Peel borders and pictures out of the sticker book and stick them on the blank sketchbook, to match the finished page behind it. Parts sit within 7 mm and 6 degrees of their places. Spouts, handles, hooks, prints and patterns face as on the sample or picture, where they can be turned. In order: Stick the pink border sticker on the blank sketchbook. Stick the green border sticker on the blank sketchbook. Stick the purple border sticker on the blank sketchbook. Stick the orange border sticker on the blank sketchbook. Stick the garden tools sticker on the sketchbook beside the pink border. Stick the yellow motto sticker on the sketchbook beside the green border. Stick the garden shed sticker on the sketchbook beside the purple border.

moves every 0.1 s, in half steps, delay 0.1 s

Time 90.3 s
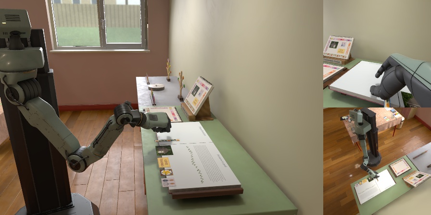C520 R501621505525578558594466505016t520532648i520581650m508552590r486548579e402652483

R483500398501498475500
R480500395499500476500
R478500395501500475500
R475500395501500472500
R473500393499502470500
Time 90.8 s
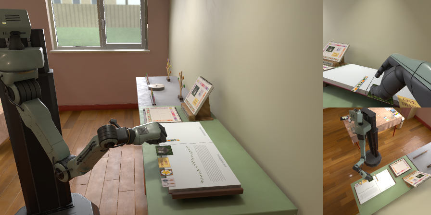C520 R497620479541570558584446506016t520532648i520581650m508552590r486548579e394655473

R473500393498502472500
R476500393499502473500
R482500396501502472500
R486502401499502473500
R490502405501502475500
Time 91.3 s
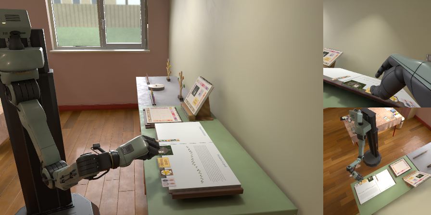C520 R491619447561554557563423505016t520532648i520581650m508552590r486548579e385654460

R498502411501502477500
R507506420499502479500
R513518427498500483500
R517530434498500486500
R517536442499500487500
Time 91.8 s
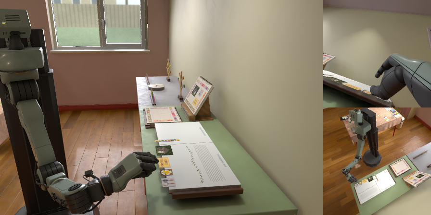C520 R493621424571541557547412505016t520532648i520581650m508552590r486548579e388646449

R515540452499498490500
R514536462499498493500
R508522479
hold
R500500500
